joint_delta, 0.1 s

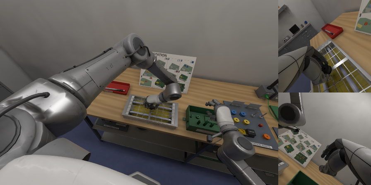R joints 8 43 -41 111 -43 -28 82, 608 -182 212, 67 22 -71, 67 22 71, 25, tips 15 30 134, 26 71 136, 7 71 136, -11 44 71. L joints 88 18 -126 65 -80 77 -20, 580 136 80, -1 0 -100, 15 -99 -1, 31, tips 14 -26 134, 26 -73 135, 7 -72 135, -11 -47 60. Torso joints 864. Base. Head 24 49. Camera 128 29 760, 60 26 -75, 40 -92 0

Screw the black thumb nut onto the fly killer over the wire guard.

R500500500500500500500499t500500499m500500500r500500499 L500500500501500500501505t500502500i500497500m500496500r500501503 B500500500
